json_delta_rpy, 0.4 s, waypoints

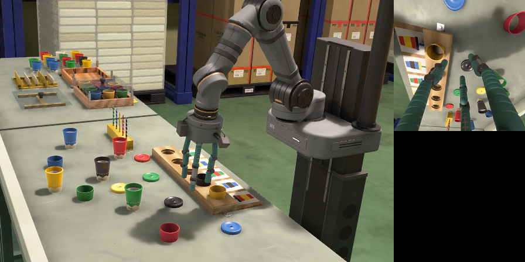R 507 111 91, 3 -11 -99, 58 81 -7, 63. Base. Camera 1114 1258 706, -44 -83 -34, -89 45 6

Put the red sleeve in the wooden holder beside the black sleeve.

{"arm": {"position": {"x": 117.2, "y": 112.8, "z": -27.5}, "rotation": {"roll": 5.5, "pitch": 1.6, "yaw": 13.9}}}
